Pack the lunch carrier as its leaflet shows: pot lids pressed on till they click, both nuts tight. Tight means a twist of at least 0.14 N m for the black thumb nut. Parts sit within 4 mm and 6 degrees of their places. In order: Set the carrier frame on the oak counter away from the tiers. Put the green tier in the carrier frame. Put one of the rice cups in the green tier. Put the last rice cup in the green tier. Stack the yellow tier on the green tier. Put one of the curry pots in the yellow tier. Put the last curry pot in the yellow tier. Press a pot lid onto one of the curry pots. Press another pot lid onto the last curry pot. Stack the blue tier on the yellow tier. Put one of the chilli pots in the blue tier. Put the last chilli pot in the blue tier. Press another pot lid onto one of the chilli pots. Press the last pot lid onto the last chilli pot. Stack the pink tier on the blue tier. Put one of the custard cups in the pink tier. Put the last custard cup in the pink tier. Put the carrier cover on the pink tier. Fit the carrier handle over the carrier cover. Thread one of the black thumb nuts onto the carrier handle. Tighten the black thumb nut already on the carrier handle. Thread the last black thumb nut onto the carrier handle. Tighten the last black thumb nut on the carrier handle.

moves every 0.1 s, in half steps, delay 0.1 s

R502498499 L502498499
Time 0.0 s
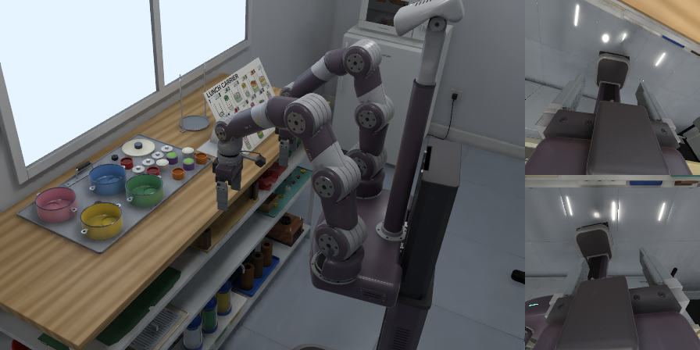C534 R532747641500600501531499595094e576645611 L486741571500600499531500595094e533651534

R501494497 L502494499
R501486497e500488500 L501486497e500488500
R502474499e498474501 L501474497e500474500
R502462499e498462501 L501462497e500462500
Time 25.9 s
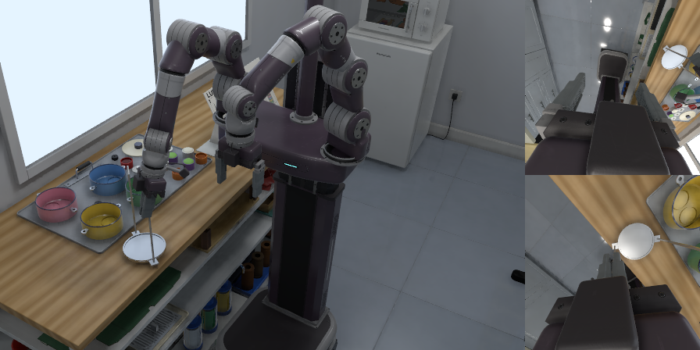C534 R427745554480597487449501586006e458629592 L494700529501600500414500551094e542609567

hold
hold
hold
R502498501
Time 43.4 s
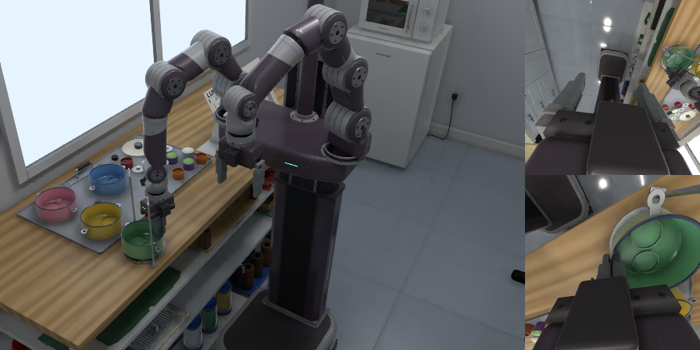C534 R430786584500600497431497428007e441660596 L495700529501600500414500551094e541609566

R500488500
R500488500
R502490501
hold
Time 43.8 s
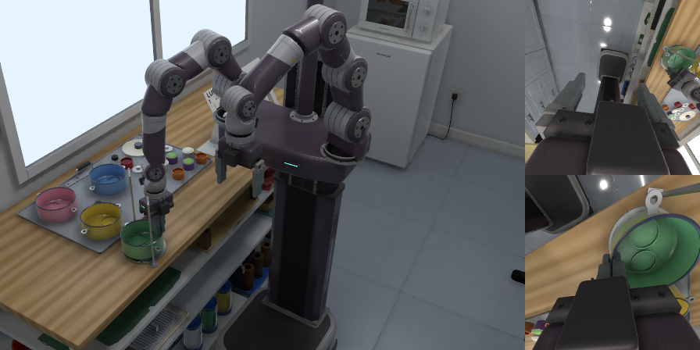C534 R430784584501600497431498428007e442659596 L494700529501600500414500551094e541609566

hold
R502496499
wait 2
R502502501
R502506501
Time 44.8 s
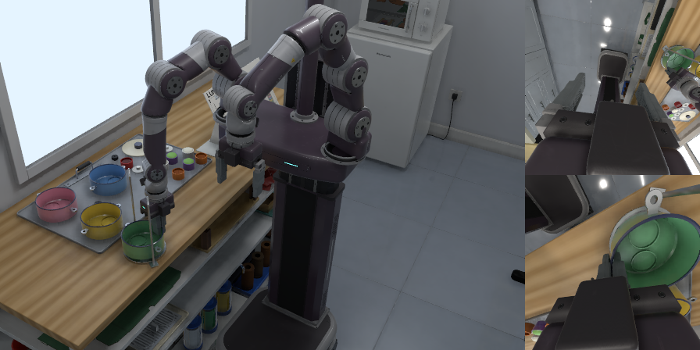C534 R430785584500600497431498428007e441659596 L495700529501600500414500551094e541608566

hold
hold
R500496500
R500490500
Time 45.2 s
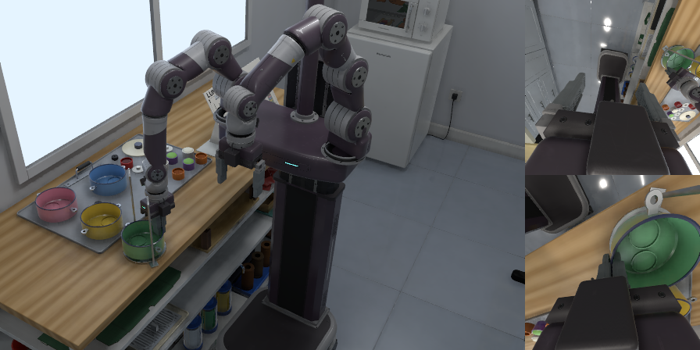C534 R430785584500600497431498428007e441659596 L495700529501600500414500551094e541609566

R500488500
R502488501
hold
hold
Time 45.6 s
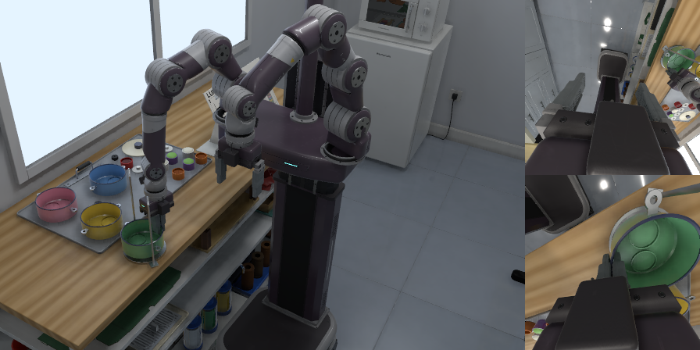C534 R430784584501600497431498428007e442658596 L494700529501600500414500551094e541609567

hold
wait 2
R500502500
R501506502498500499500
R502508501
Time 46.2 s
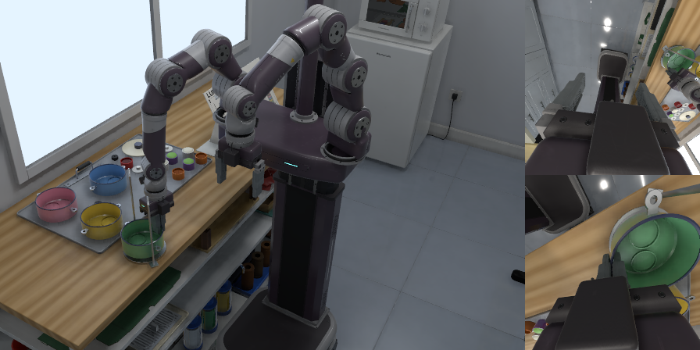C534 R430784584501600497431498428007e442658596 L494700529501600500414500551094e541609567

R502506499
R502504499
hold
hold
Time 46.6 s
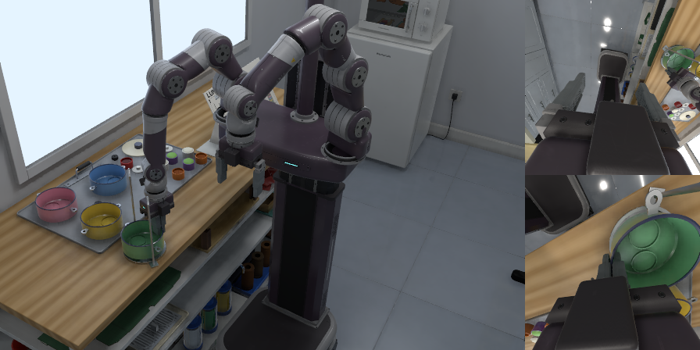C534 R430785584501600496431498428007e442660597 L495700529501600500414500551094e541608566

hold
R500488500
R502468499
R500442500
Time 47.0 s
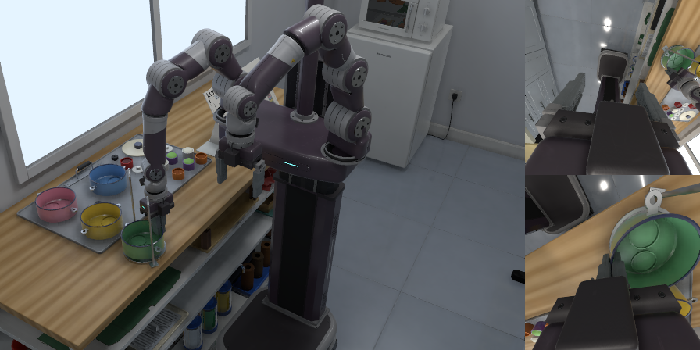C534 R430785584501600496431498428007e442659597 L494700529501600500414500551094e541609566

R503424503
R505414503
R504412501
R502412499e518424514 Le499502498
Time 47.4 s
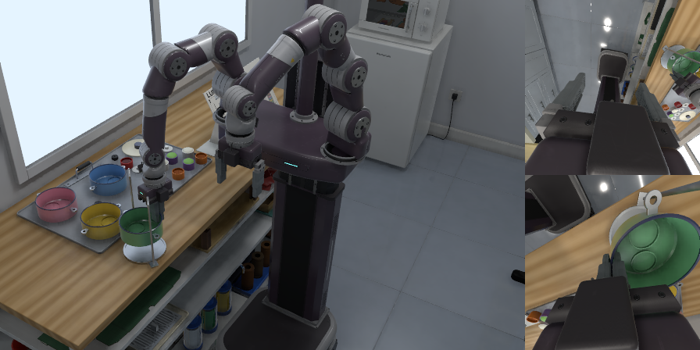C534 R430770584501600495431497428007e445646600 L494700529501600500414500551094e541609567

R502412499
R502412501
R502412501
R502412501
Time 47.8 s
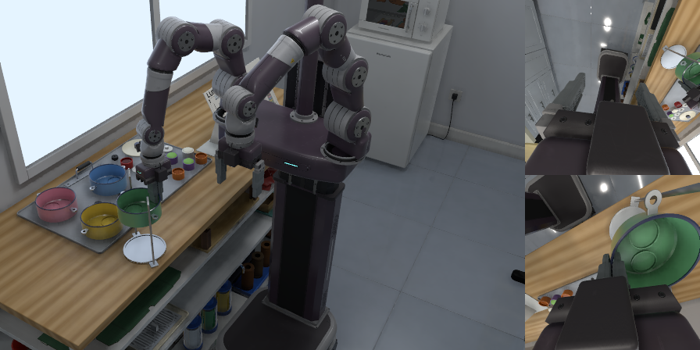C534 R430751584501600496431498428007e451630605 L494700529501600501414500551094e541609566

R502412499
R502414499
R504420499
R505436496500506500500
